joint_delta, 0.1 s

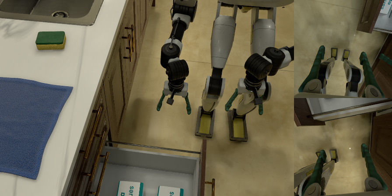R joints 13 -1 8 109 -35 -86 28, 324 -289 311, 0 0 -100, 0 -100 0, 124. L joints 36 1 -50 104 5 -104 46, 355 5 401, 0 0 -100, 0 -100 0, 124. Torso joints 323. Camera 1305 -263 1518, -64 -10 -76, -15 99 0

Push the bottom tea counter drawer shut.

R507505482497507495511460 L500500501499500501499500
